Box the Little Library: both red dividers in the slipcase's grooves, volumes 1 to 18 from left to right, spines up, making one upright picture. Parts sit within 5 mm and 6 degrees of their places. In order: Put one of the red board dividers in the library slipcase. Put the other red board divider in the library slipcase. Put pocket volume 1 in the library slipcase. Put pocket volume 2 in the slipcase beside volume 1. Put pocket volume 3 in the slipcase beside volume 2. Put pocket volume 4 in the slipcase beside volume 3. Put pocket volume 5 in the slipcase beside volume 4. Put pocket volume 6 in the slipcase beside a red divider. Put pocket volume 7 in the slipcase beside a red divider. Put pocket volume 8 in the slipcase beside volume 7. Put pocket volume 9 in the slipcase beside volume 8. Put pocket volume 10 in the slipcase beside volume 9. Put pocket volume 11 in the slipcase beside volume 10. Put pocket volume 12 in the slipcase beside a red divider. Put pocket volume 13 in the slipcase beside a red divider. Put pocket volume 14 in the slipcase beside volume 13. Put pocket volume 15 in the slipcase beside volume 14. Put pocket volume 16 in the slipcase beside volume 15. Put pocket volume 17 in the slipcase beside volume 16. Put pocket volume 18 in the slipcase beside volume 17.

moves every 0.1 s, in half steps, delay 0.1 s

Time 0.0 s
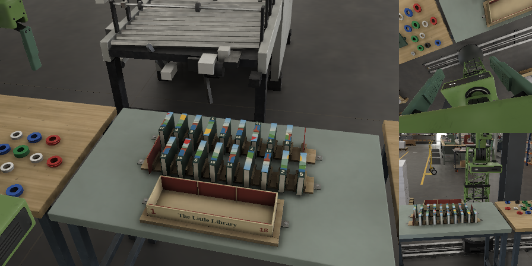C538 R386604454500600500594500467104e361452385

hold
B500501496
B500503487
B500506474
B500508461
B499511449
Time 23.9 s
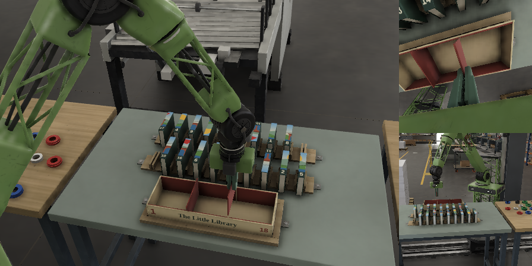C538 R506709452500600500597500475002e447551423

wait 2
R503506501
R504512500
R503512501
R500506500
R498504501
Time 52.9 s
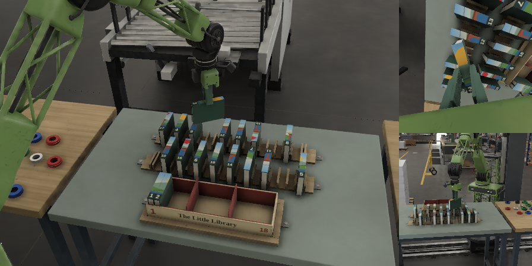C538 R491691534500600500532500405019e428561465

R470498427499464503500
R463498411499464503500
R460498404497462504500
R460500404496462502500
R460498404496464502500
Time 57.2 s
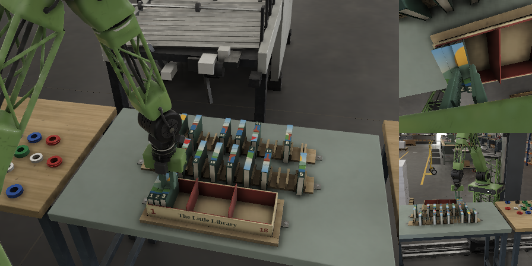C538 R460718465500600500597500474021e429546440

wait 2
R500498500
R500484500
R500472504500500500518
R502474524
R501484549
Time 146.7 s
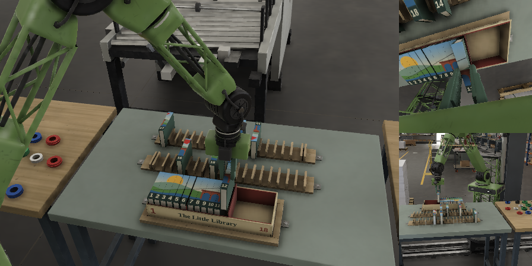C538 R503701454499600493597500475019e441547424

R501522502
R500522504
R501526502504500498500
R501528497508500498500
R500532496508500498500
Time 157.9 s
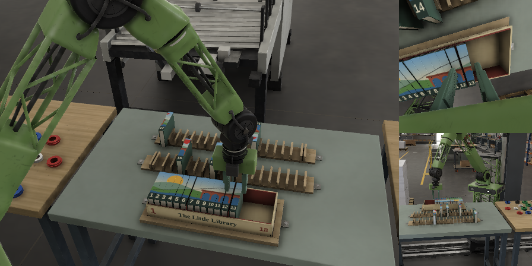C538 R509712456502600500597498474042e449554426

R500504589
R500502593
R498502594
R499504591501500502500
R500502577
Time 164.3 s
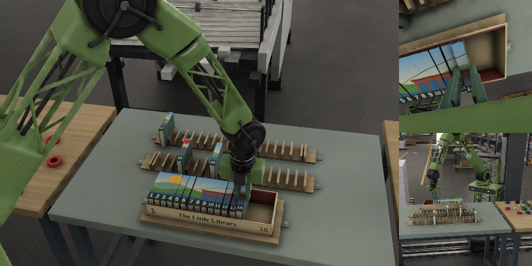C538 R514718451501600500597499474019e455558424

hold
R500498500500500500510
R500498500500500500506
hold
hold
hold
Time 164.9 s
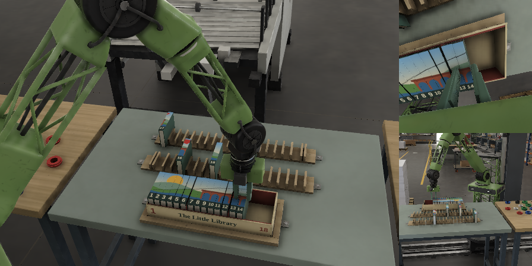C538 R514717451501600500597499474025e455558424

R500496500
R498486501
R499476503500502500518
R503474519500514500500
R509480538500528500500
R514490556500546500500
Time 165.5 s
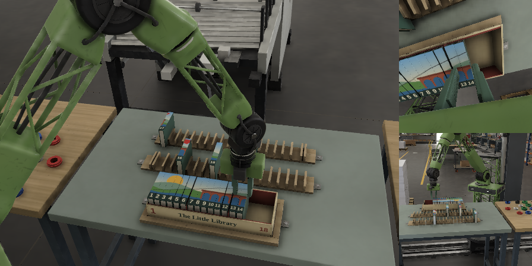C538 R514713453501600500595499470036e452556424

R516498564500562500500
R515502567500570500500
R512502561500574500500
R512502557502574499500
R511502555502574499500
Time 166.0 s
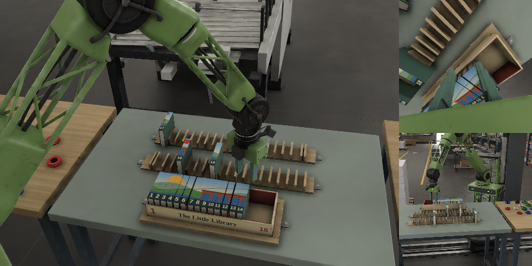C538 R518712470501600499563499422043e452560434

R512502552500574500500
R511500551500572500500
R510500549502572499500
R510500549502574499500
R510502549501574502500
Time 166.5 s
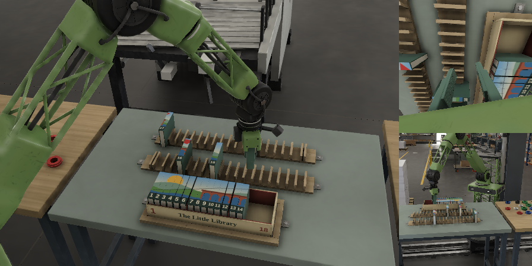C538 R521712484501600499497499400043e453565442

R510502549500574500500
R510500549500574500500
R511500551502572499500
R513502550502572499500
R512500552502574499500
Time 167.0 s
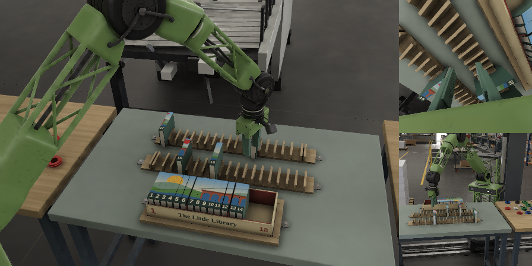C538 R524712497500600499437499422043e455571450

R512502557500574500500
R512502561500574500500
R513502563500574500500
R514500565502568499500
R515502567502562499500
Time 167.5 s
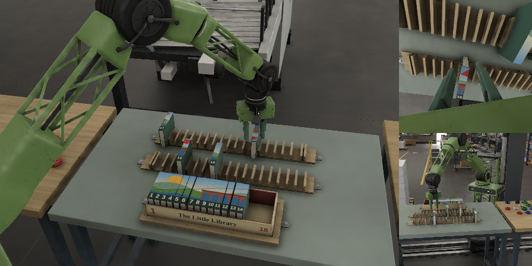C538 R528713512500600500402499482043e456579458

R511500551500546500500
R506502533500526500500
R504500516501512497500
R501500506
R500500500500500500500
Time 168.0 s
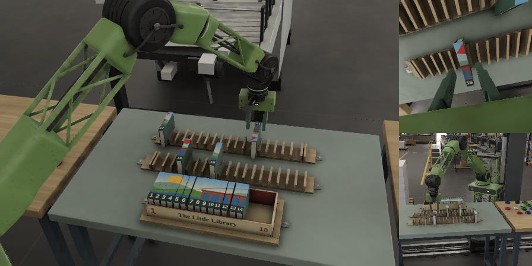C538 R531713526500600500403500525043e457585465

hold
hold
hold
R500510500
R502520499
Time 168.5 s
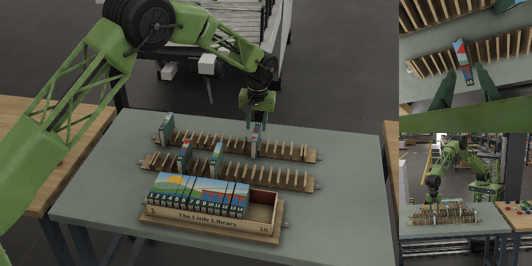C538 R531713526500600500403500526043e457585465

R502524499
R502520499500500500467
R500512500
R500506500
hold
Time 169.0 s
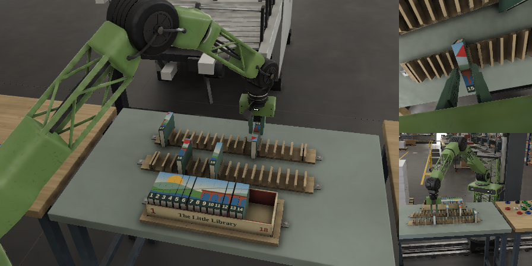C538 R531718526500600500403500526027e458588466

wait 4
R500498500
R500488500
R500472500
R500446500
R500424500500498500500
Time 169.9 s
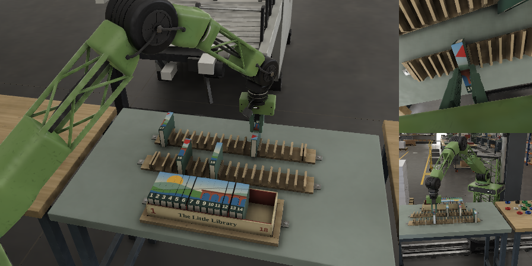C538 R531715526500600500403500526019e458586465

R500410500500492500500
R500410500500484500500
R500432500500474500500
R500456500500464500500
R500482500498454501500
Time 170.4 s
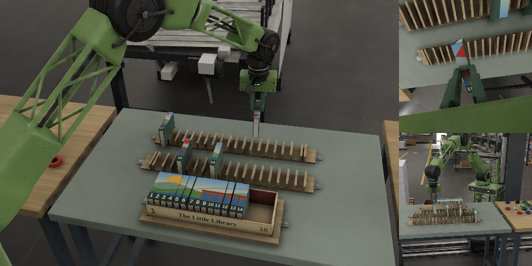C538 R531693526500600500401500513019e452576461

R500494500500442500500
R500500500500432500500
R500498500500426500500
R500500500500424500500
R500500500500422500500
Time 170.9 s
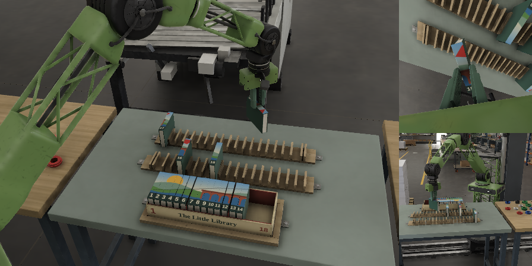C538 R531691526500600500410500456019e451575460

R500498500500422500500
R500500500500422500500
R500500500500422500500
R500500500500424500500
R500498500498424501500
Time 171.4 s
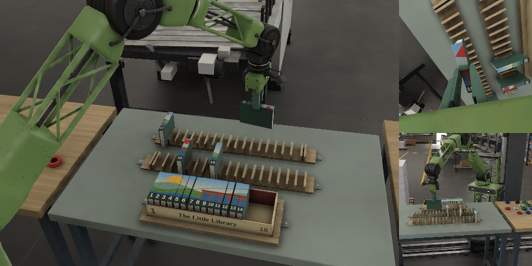C538 R531691526500600500464500407019e451575460

R500498500498428501500
R499500498500434500500
R498500488500444500500
R496498475501456502500
R493498449501462502500
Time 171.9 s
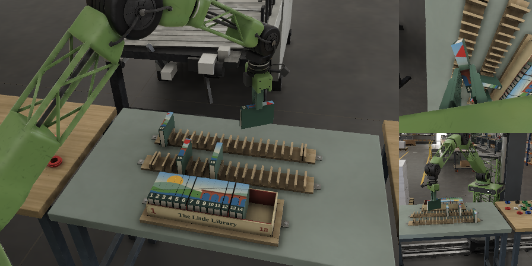C538 R531691525500600500528500404019e451575460

R489498424499464503500
R486498406499464503500
R486500401496462502500
R484498398496462502500
R485498397497464504500
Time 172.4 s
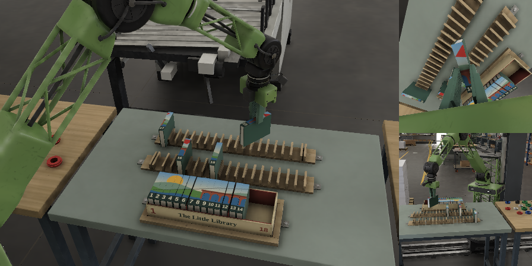C538 R528691504499600499561500421019e450565448

R487498396497464504500
R485498397496462502500
R484498398496462502500
R484498398496464502500
R487500400498466501500
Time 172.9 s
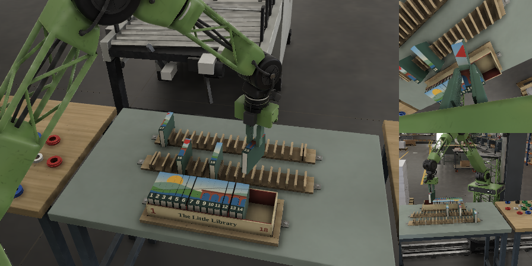C538 R523691475497600496585500448019e447555432

R487500405498468501500
R490508422496474500500
R492522443496482500500
R496528468498490501500
R500524487
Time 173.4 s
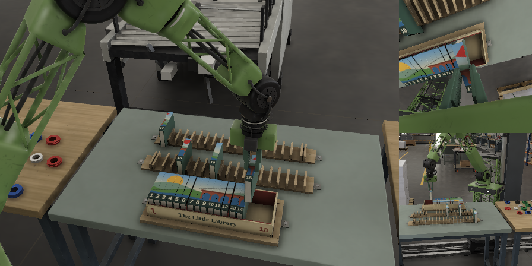C538 R520694452498600493596500473019e446549421

R499514498
hold
hold
hold
hold
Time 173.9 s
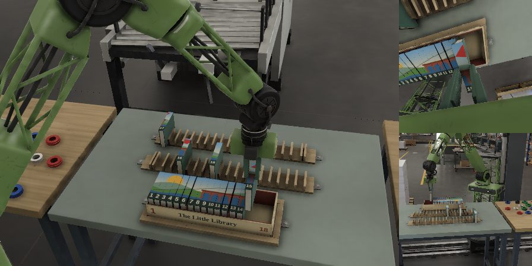C538 R519697450498600493597500474019e447551421

hold
R499510503
R499520503
R501528502
R500530500
R499528503
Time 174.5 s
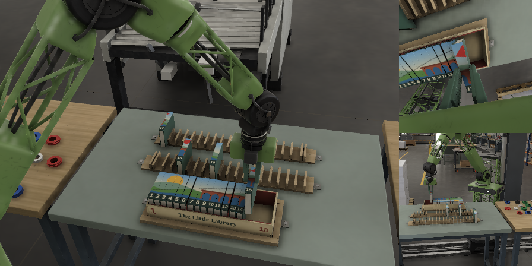C538 R519702450498600493597500474019e449553422

R500526504
R501526502504500498500
R499528498508500498500
R495530496508500498500
R492534498506500499500
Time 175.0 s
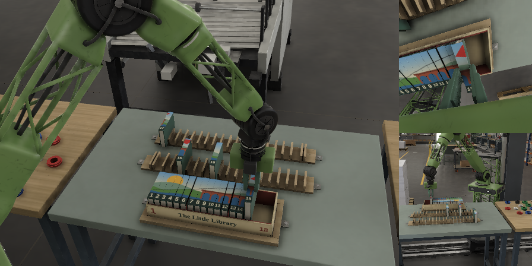C538 R519710450499600497597500474019e453556423

R495532498506500499500
R497528499
R497520499
R498510501
hold
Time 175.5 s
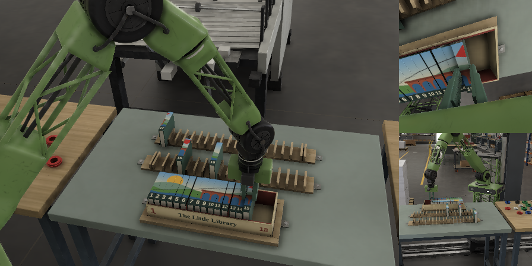C538 R518717450500600500597500474019e457559423

hold
R500500500500500500510
R500498500500500500506
hold
hold
R500500500
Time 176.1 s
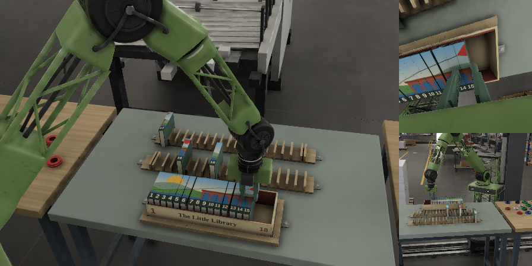C538 R518717450500600500597500474025e457559423

R500498500
R500486500
R497474504500500500518
R485474515
R471482531
R455492551
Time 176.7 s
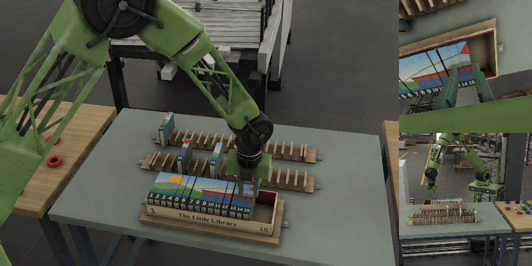C538 R517713452500600500597500474037e454557423

R441498568
R432500577
R431500578
R432500577
R432502577
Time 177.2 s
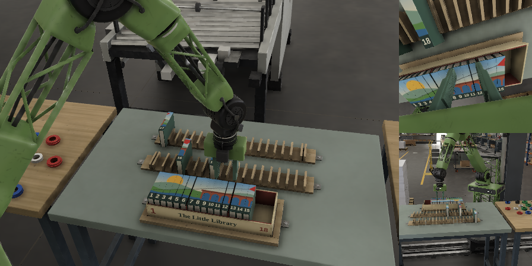C538 R501712470500600500597500474043e444554435

R431502578
R431502578
R432502577
R434502576
R441502568
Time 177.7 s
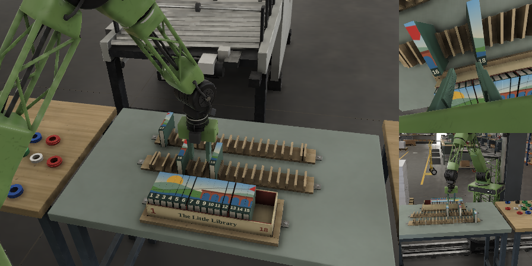C538 R482713492500600500597499474043e433554449

R451502556
R466500539
R480500522
R491500509
hold
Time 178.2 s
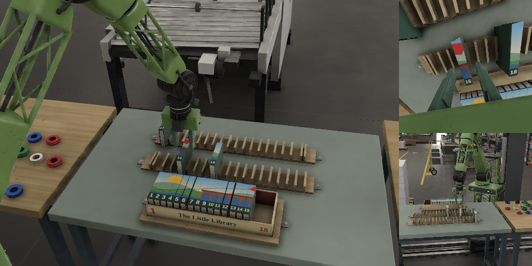C538 R470713506500600500597500474043e425554458

hold
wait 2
R500510500
R500522500
R501524502
R501518502500500500467
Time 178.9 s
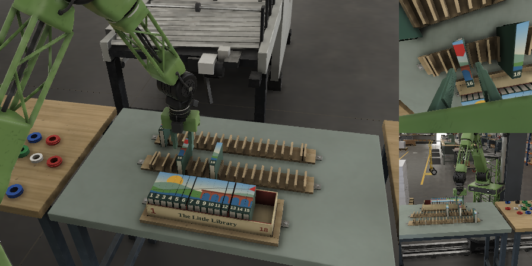C538 R470715506500600500597500474043e426556459

R500512500
R500508500
hold
hold
hold
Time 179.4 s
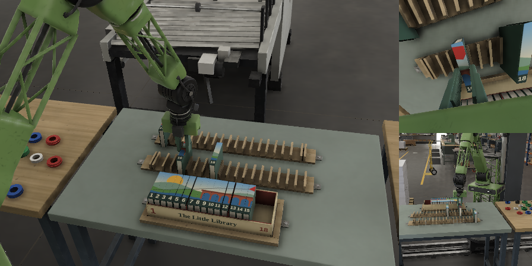C538 R470718506500600500597500474019e428557461

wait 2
R500498500
R500484500
R500464500
R500436500
R502412499
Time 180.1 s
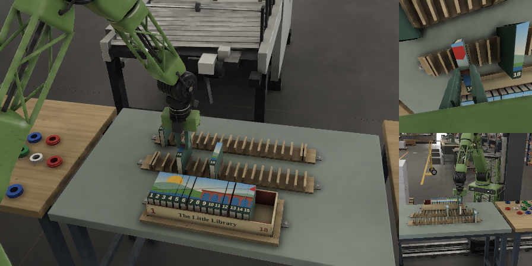C538 R470713506500600500597500474019e426555459

R504404495
R512414489
R531442470
R550470446498500501500
R566490433496500502500
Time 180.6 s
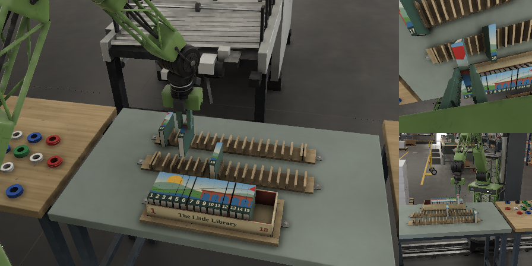C538 R475692501500600500597500474019e419544447

R573498425
R576500421497500499500
R576500421497500499500
R575500424496500500500
R576500421
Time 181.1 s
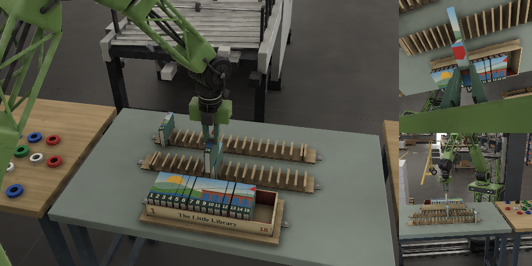C538 R495691479499600497597500474019e429544435

R576498421497500499500
R576498421497500499500
R575500424496500500500
R571502426
R556512440
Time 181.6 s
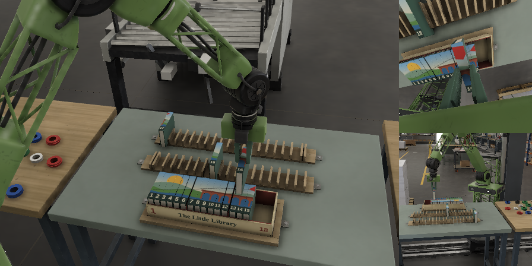C538 R516691457498600494597500474019e441548424

R541522458497500499500
R522526477
R509524491
R501512497
hold
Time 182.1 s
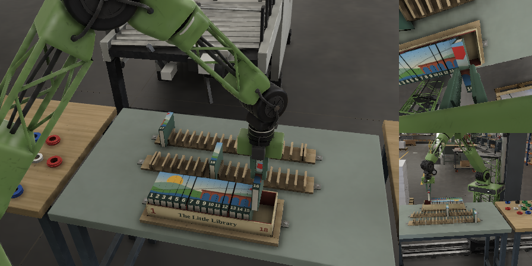C538 R524697449499600493597500474019e449552420

hold
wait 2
R502510499
R502520499499500498500
R502528499
R498528501
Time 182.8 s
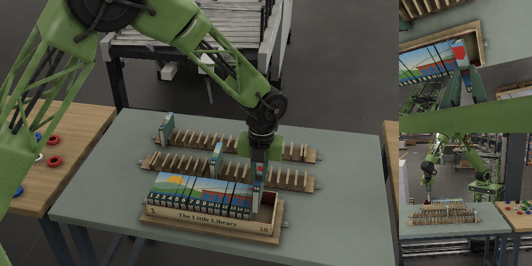C538 R524699449499600493597499474019e451553421

R502528504
R500526504502500499500
R498526501504500498500
R496526497508500498500
R495532496508500498500
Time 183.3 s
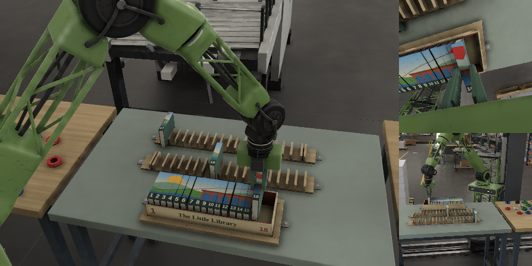C538 R524707449500600494597498474019e454557422

R494536497506500499500
R496534500504500500500
R497526499
R498518501502500499500
R498512501
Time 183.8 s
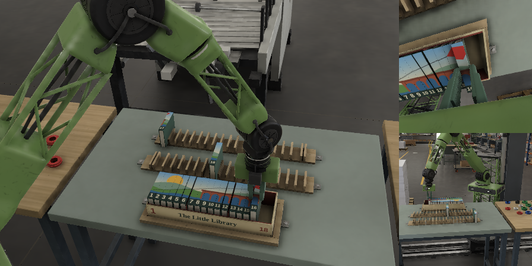C538 R523716449501600499597499474019e458560422

hold
hold
hold
R500500500500500500510
R500498500500500500506
hold
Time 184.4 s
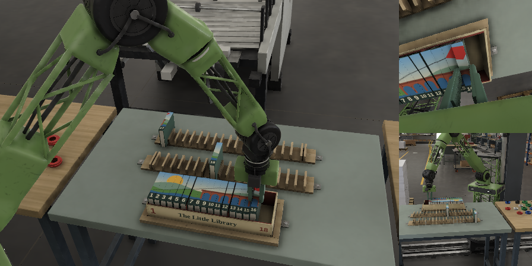C538 R523718449502600500597498474020e459561422

hold
hold
R500498500
R500486500
R497474504500500500518
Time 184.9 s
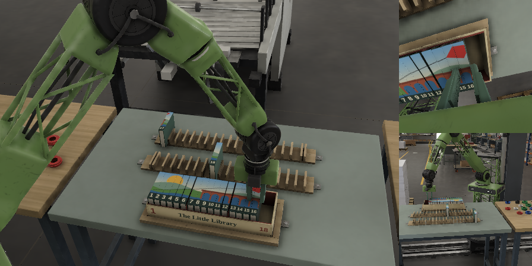C538 R523717449502600500597498474025e459561422

R486474516
R475480534
R460490556
R447498574
R441502584
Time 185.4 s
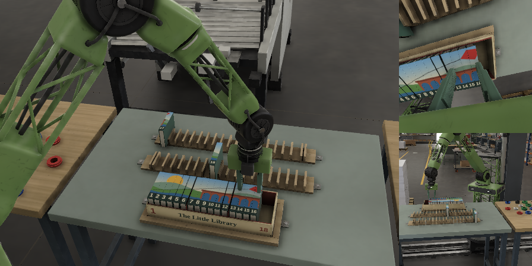C538 R517712456502600500597498474043e453557426

R440500582
R440500582501500502500
R439502585
R439502585
R438500583
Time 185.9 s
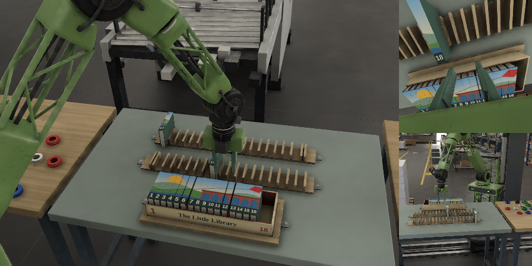C538 R501712480501600500597499474043e443556441

R438500583
R439500585
R441502584
R440502582
R438502583501500502500
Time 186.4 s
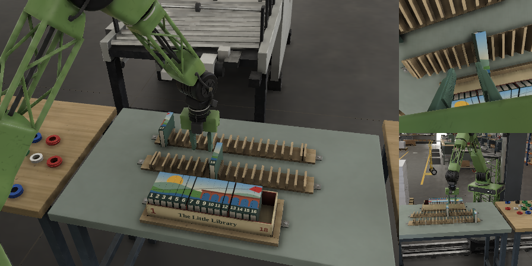C538 R484712503501600500597499474043e432557455

R439500585
R441500584
R438500583
R439500585
R441502581
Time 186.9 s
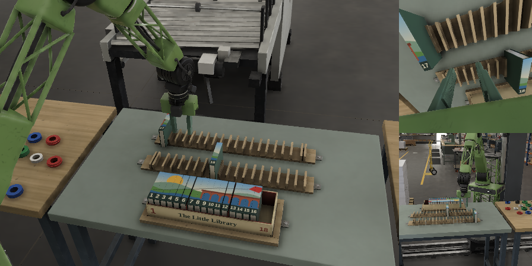C538 R467713527501600500597499474043e421560469

R447502571
R455502560
R470500541
R481500524
R492500511501500502500
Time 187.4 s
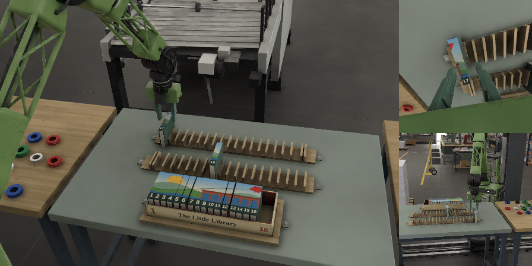C538 R454713545501600500597499474043e413563480

hold
hold
hold
hold
R500510500
R500520500
